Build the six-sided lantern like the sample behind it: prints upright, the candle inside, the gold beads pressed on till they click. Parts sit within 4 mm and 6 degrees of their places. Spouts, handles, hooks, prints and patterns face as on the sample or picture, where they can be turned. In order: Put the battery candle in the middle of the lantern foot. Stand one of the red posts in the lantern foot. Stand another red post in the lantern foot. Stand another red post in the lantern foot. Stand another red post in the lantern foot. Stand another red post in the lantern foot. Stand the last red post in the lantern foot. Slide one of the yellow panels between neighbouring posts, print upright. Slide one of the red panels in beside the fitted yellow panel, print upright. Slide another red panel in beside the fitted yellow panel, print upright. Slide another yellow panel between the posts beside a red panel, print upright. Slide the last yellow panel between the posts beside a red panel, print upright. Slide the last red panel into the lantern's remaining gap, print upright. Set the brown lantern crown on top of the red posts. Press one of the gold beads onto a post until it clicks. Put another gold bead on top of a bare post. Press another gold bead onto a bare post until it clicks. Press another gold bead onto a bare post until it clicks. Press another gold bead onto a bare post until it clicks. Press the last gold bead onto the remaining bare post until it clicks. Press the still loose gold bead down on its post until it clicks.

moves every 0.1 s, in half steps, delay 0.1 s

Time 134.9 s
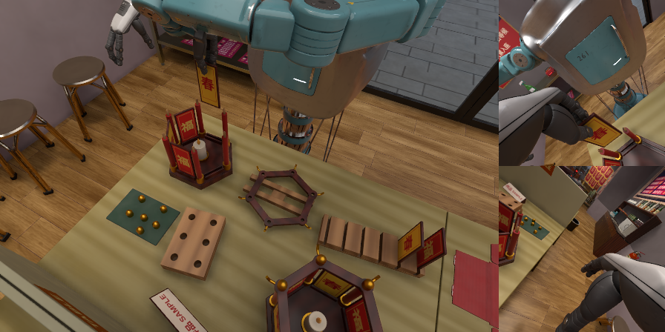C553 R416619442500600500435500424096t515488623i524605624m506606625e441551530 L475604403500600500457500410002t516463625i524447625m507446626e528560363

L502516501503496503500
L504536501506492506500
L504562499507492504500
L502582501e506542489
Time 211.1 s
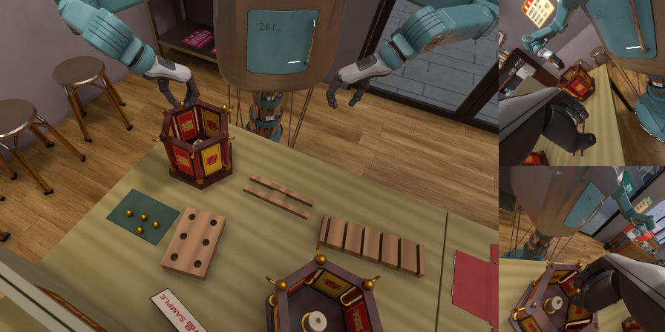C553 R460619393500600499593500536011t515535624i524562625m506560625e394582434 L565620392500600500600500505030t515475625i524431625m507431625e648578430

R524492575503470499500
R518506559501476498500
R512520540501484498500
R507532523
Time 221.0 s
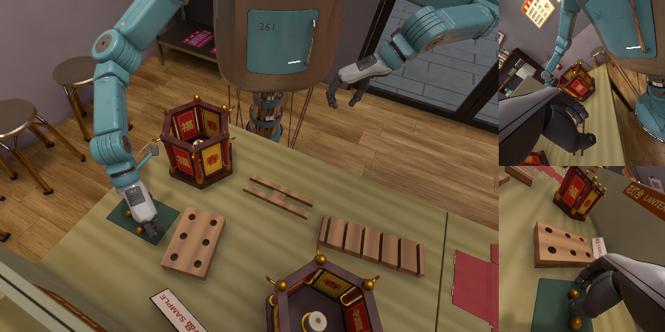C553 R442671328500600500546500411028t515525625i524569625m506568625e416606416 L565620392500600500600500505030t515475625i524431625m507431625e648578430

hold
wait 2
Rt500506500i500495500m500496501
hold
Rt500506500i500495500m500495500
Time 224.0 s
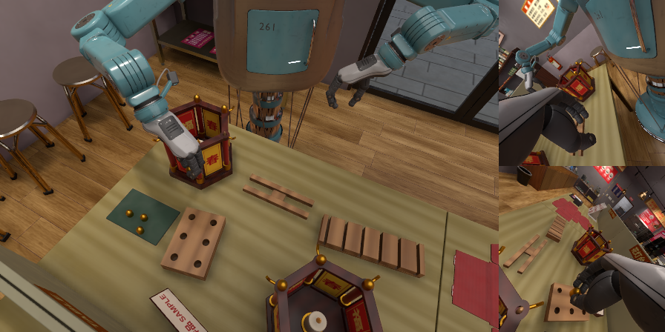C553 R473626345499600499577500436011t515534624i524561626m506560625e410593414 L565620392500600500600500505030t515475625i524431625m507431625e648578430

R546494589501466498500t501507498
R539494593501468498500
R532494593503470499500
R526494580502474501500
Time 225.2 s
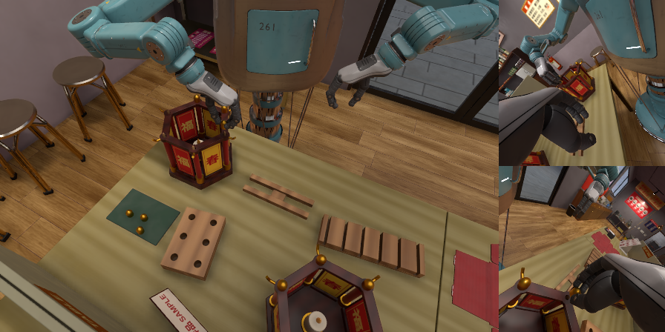C553 R486624376500600501595500469011t515534625i524561626m507560625e406593420 L565620392500600500600500505030t515475625i524431625m507431625e648578430

R500508500
R501514498
R501518498
R500518500
R500518500
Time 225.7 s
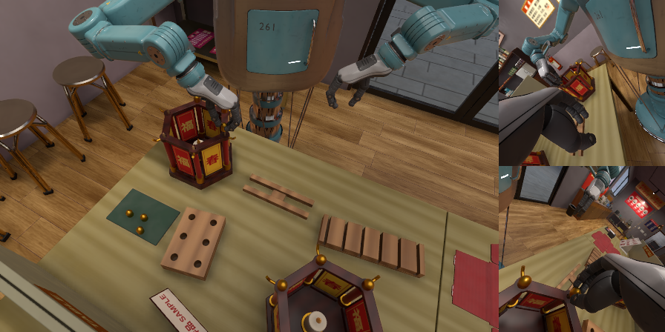C553 R487627376500600501595500469011t515534625i524561626m507560625e406594420 L565620392500600500600500505030t515475625i524431625m507431625e648578430

R500516500
R500510500
hold
hold
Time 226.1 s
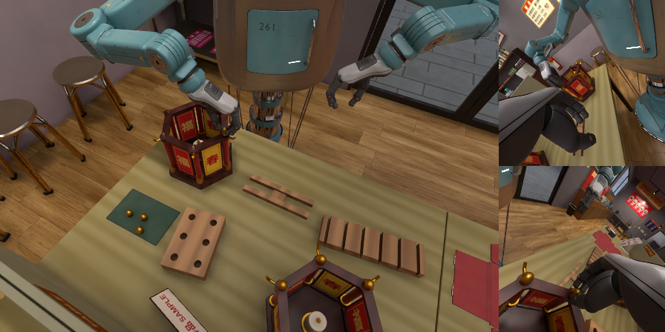C553 R486630375500600501595500469011t515534625i524561626m507560625e406595421 L565620392500600500600500505030t515475625i524431625m507431625e648578430

R500502500t502509497i499495498
R500504500t503514495i498492497m499494498
R499510502t503518493i498491496m499492497
R497516501i498490497
R496520501
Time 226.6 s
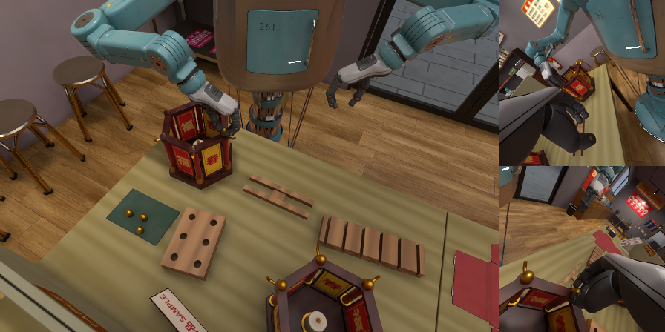C553 R486631376500600501595500469009t516536624i524561625m506559625e405596421 L565620392500600500600500505030t515475625i524431625m507431625e648578430

R496526501t502517494
R496526501
R496524501501500503500
hold
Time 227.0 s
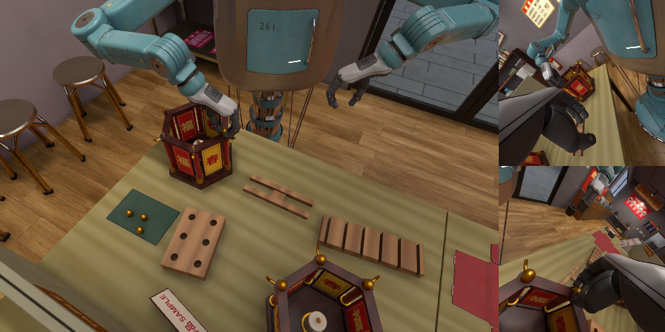C553 R486632375501600499595499469008t516536624i524560625m506559625e405596422 L565620392500600500600500505030t515475625i524431625m507431625e648578430

hold
Rt502520493m500491497
R497524503t502521492i498489496m500490496
R497526503t502522492
R495528503
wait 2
R497516501t501517494i498492497m500492497
R498506499t500506498i499497499m500497499
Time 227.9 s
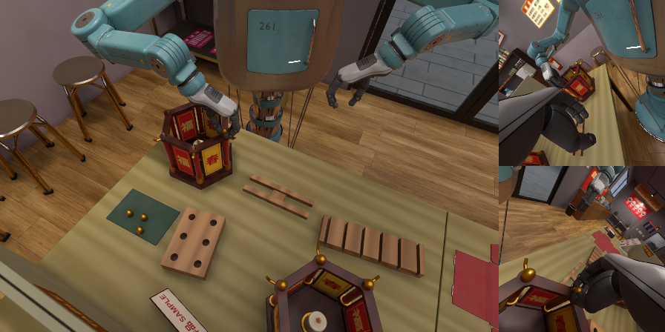C553 R486632375501600499595499468008t516536624i524560625m506559624e405596422 L565620392500600500600500505030t515475625i524431625m507431625e648578430

R500504500t500499500i500501500m500500499
R500504500t500498500m500501500
R500500500t500498500i500501500m500502500
R500494500t500498500i500502500m500502500
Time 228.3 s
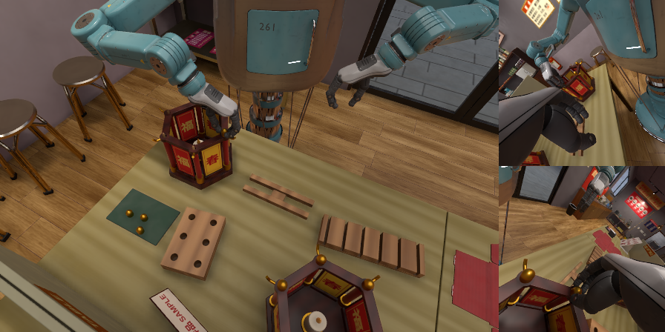C553 R486632375500600500595500468012t516534624i525562625m506560624e406596421 L565620392500600500600500505030t515475625i524431625m507431625e648578430

R498482499t500494500i500506500m500506500
R495466496t500493500i499507500m500508500
R478458482500504500500i499504500m500506501
R456462467500508500500
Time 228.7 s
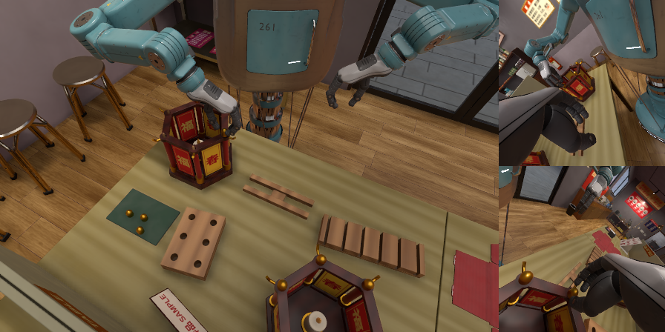C553 R485627375500600500595500468025t515528624i524568625m506567625e405593420 L565620392500600500600500505030t515475625i524431625m507431625e648578430

R435480449500512500500
R421498438500516500500e482478515
R416506434500516500500
R416508436499516502500t500499501
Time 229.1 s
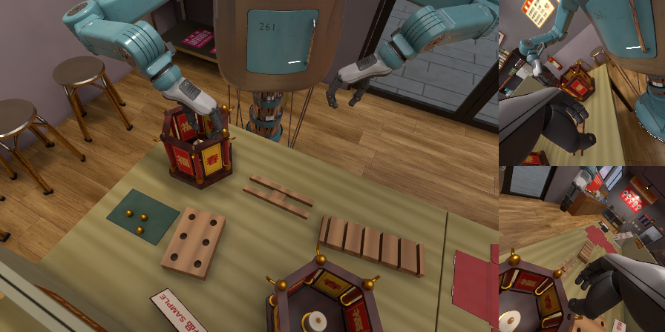C553 R471623363500600500591500459027t515526624i524569625m506569625e402589423 L565620392500600500600500505030t515475625i524431625m507431625e648578430

R416510436499516502500m501500500
R416512434498516499500
R418518435498518499500
R421528438499520502500
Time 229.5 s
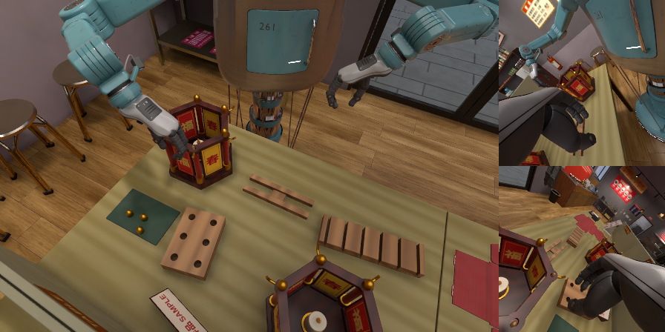C553 R453625349501600500586499449028t515525625i524569625m507569625e402589423 L565620392500600500600500505030t515475625i524431625m507431625e648578430

R428544445499518502500
R436560451499516502500
R448576460
R462586468
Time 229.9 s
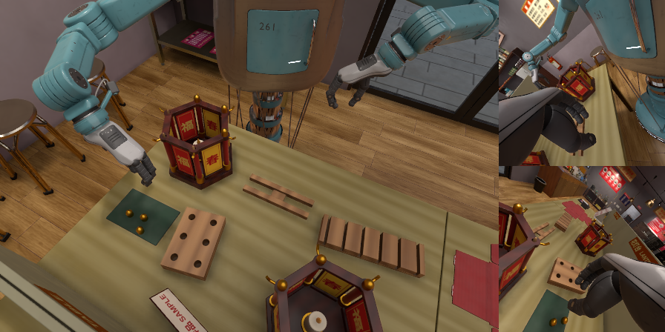C553 R438636338500600500579500438028t515525625i524569625m507569625e406593419 L565620392500600500600500505030t515475625i524431625m507431625e648578430

R475592479
R485590489
R493572496
R498548499
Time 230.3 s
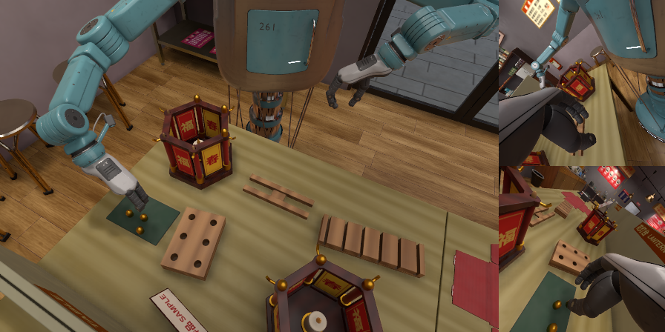C553 R433654334500600500579500438028t515525625i524569625m507569625e412600416 L565620392500600500600500505030t515475625i524431625m507431625e648578430

R500524500
hold
hold
hold
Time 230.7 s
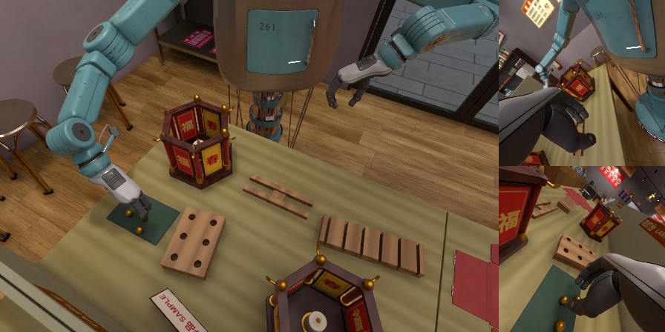C553 R433659334500600500579500438028t515525625i524569625m507569625e412601416 L565620392500600500600500505030t515475625i524431625m507431625e648578430

R500500500
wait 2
R499512497
R499526496
R499542497
R500550500
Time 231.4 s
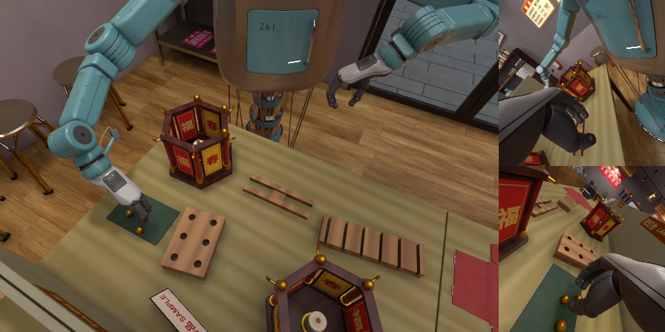C553 R433663333500600500579500438028t515525625i524569625m507569625e415603415 L565620392500600500600500505030t515475625i524431625m507431625e648578430

R500546500
R500534500
R500518500
R500506500
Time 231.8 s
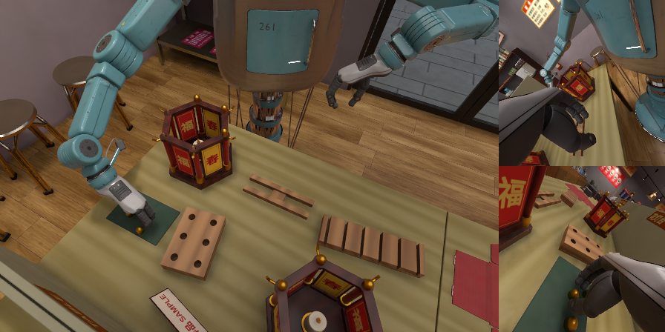C553 R433671333500600500579500438028t515525625i524569625m507569625e418606414 L565620392500600500600500505030t515475625i524431625m507431625e648578430

hold
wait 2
Rt500506500i500495500m500495500
hold
Rt500506500i500495500m500495500
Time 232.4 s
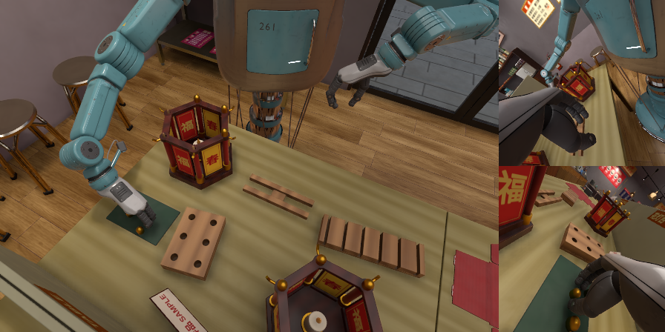C553 R433672333500600500579500438023t515528625i524566625m507566625e418605413 L565620392500600500600500505030t515475625i524431625m507431625e648578430

Rt500506500i500495500m500495500
Rt500505500i500495500m500495500
Rt500506500i500495500m500494500
Rt500503499i500499500m500499500
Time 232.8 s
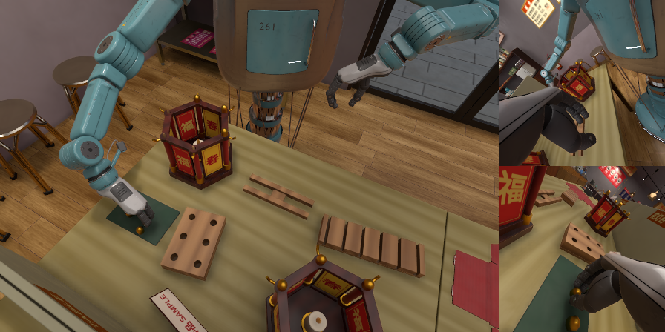C553 R433672333500600500579500438013t515533625i524561626m507561626e418605413 L565620392500600500600500505030t515475625i524431625m507431625e648578430

Rt500507498i499498499m499498499
Rt500509497i499497499m499497498
Ri499495499m499495498
R500490500
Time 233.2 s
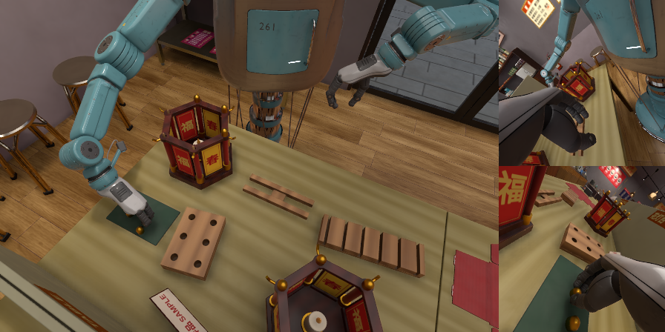C553 R433672333500600500579500438011t515535625i524561626m506560626e418605414 L565620392500600500600500505030t515475625i524431625m507431625e648578430

R500472500t501508498e484484505
R500446500e472474508
R500416500
R500396500
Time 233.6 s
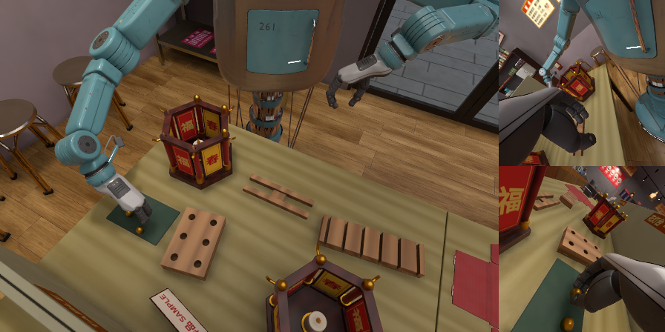C553 R433663333500600500579500438011t515534625i524560626m506560626e413601415 L565620392500600500600500505030t515475625i524431625m507431625e648578430

R500388500
R496392511
R492396529501498498500
R487412553501488498500
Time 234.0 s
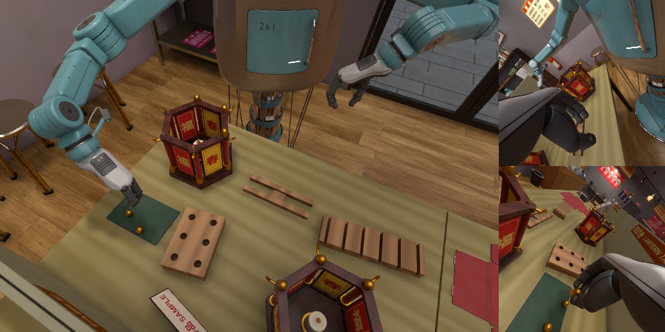C553 R432640335500600500579500438011t515534625i524560626m506560626e406592419 L565620392500600500600500505030t515475625i524431625m507431625e648578430

R481438576501474498500
R479462594500466500500e453464565
R482480606502464501500e453454573
R493490611503466499500
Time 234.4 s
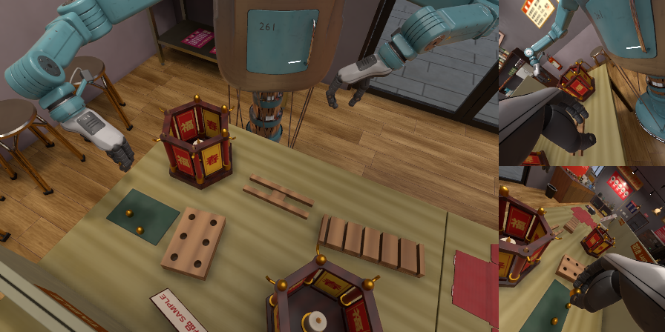C553 R429628352499600499589500454011t515534625i524560626m506560626e396584432 L565620392500600500600500505030t515475625i524431625m507431625e648578430

R507494612501466498500
R526494607501464498500
R545492601503464499500
R557494595503466499500
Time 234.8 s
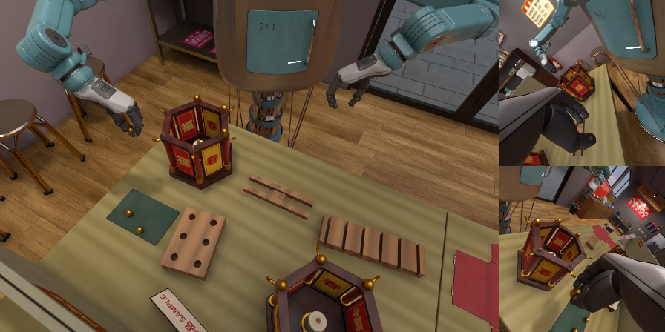C553 R431626375499600499598500478011t515534625i524560626m506560626e390571447 L565620392500600500600500505030t515475625i524431625m507431625e648578430

R561494590501468498500
R555494575501472498500
R541496554501480498500
R523500531501488498500
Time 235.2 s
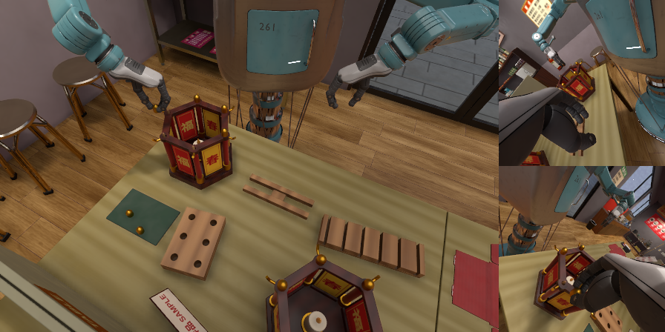C553 R443624393499600499600501499011t515534625i524560626m506560626e389563452 L565620392500600500600500505030t515475625i524431625m507431625e648578430

R511500512
hold
R500500500
hold
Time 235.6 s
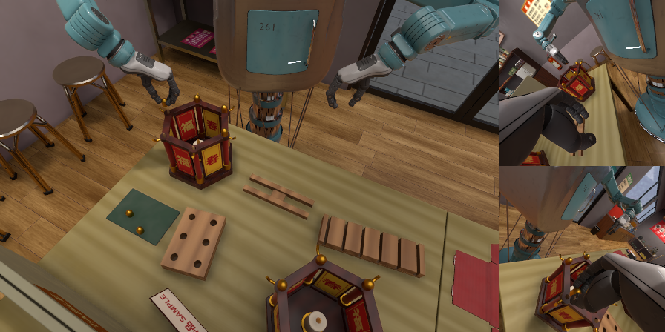C553 R445624395500600500600500503011t515534625i524560626m506560626e389562452 L565620392500600500600500505030t515475625i524431625m507431625e648578430

hold
R503508499
R503516499
R502518501
R502518501
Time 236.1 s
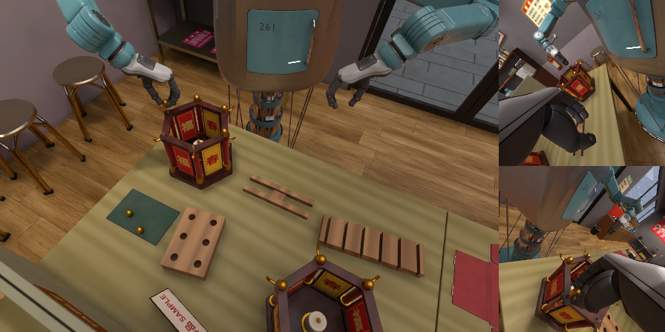C553 R446626395500600500600500503011t515534625i524560626m506560626e389563452 L565620392500600500600500505030t515475625i524431625m507431625e648578430

R502520501
R500518500t500508498i499495498m501497499
R500510500
hold
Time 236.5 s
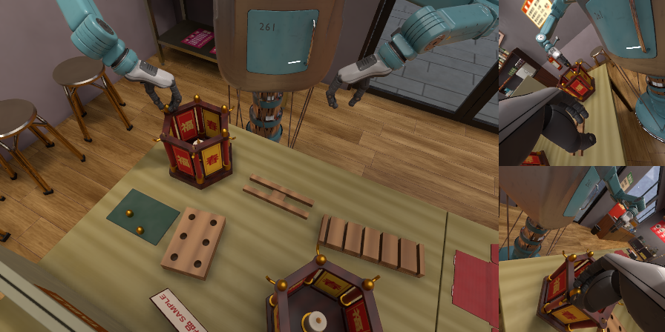C553 R446630395500600500600500503011t515534625i523560626m506560626e389564451 L565620392500600500600500505030t515475625i524431625m507431625e648578430

R500500500
hold
Rt502511497i499495498m499496498
R500502500t502517495i499492498m499493497
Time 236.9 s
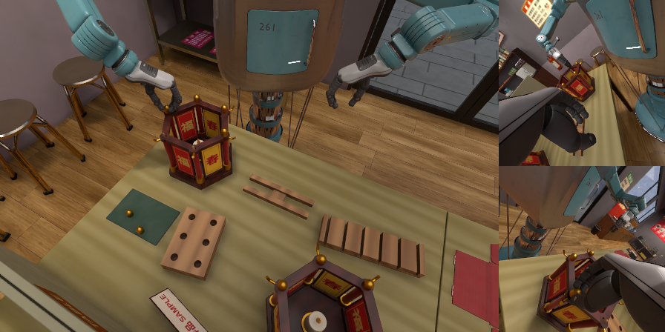C553 R446630395500600500600500503011t514534625i523560625m507560626e389564451 L565620392500600500600500505030t515475625i524431625m507431625e648578430

R500504500t503520493i499490497m499491496
R498510499
R498516499t502520493i498489496m500490496
R498522499
